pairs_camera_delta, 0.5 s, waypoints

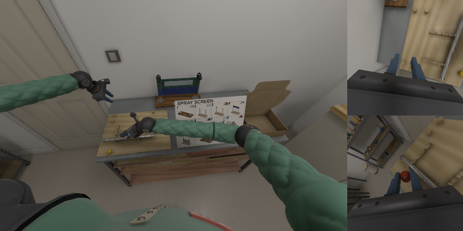R -309 113 797, -82 29 49, 36 -40 84, 26. L -406 -112 840, 27 33 91, 11 92 -37, 32. Base. Head 8 48. Camera 1600, 0 -66 -75

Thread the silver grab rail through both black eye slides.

R: position x=+33 y=-77 z=-15 rotation rx=-18.7 ry=+9.3 rz=+7.7 grip=-26 | L: position x=+0 y=+0 z=+0 rotation rx=-0.1 ry=+0.0 rz=+0.0 | base forward=+0 left=+0 turn_left=+0.0 | head pan=-0.2 tilt=+0.0
